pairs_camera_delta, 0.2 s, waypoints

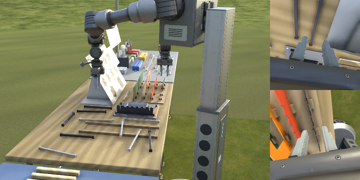R 214 -113 2356, 0 95 30, 99 5 -15, 32. L -224 -24 1937, -1 95 31, 15 -30 94, 34. Base. Camera 708, 1 -95 -31

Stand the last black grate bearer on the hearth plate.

R: position x=+1 y=-1 z=+3 rotation rx=+0.4 ry=+0.5 rz=+0.2 | L: position x=-1 y=+1 z=+0 rotation rx=+0.3 ry=+0.4 rz=+0.3
